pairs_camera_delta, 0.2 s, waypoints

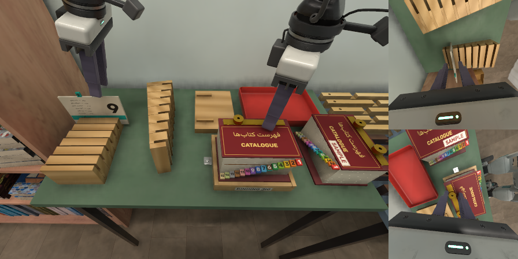R 172 -26 408, 0 65 76, -50 66 -56, 32. L -230 -105 441, -26 61 75, -1 77 -64, 34. Base. Head 0 50. Camera 421, 0 -64 -76

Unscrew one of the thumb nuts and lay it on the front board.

R: position x=+2 y=+0 z=+3 rotation rx=+0.0 ry=+3.9 rz=+4.6 grip=-32 | L: position x=+0 y=+0 z=+0 | base forward=+0 left=+0 turn_left=+0.0
